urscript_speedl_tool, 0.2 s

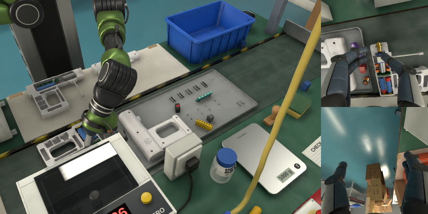R -794 530 694, -27 95 -14, 45 0 -89, 126, tips 0 -75 146, 12 74 147, -12 74 147. L -122 654 442, 14 98 -16, -93 8 -36, 29, tips 0 23 145, 12 -24 146, -12 -23 146. Base. Camera 1469, 3 72 69, 100 -4 0

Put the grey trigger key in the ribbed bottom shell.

speedl(in_tool([0.000, 0.000, 0.000, 0.00, 0.00, 0.00]), a=5) # right
rq_move(0) # right
set_thumb([0.000, 0.000, 0.000]) # right
set_index([0.000, 0.000, 0.000]) # right
set_middle([0.000, 0.000, 0.000]) # right
speedl(in_tool([-0.032, -0.214, 0.003, -0.01, -0.10, -0.12]), a=5) # left
rq_move(208) # left
set_thumb([0.000, -0.015, -0.005]) # left
set_index([0.000, 0.011, -0.003]) # left
set_middle([0.000, 0.010, -0.003]) # left
set_base([0.000, 0.000, 0.00])
